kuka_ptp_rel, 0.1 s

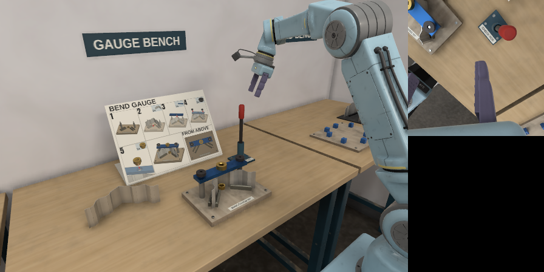R joints 0 25 -22 73 0 97 67, 605 -66 310, 17 30 -94, 86 -50 0, 72. Torso joints 475. Camera -10 550 492, 77 -51 -39, -56 -83 -3

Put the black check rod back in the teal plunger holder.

END
